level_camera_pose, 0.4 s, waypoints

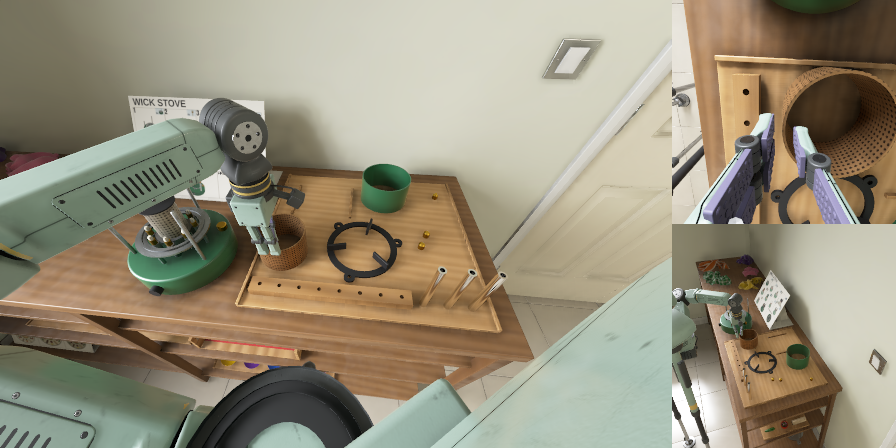R -140 389 320, 0 100 0, 6 0 100, 18. Base. Head -28 46. Camera 506, 0 72 69, 100 0 0
R465597330500600500506500600018 B500500500 E500500

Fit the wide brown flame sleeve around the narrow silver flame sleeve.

R465606330
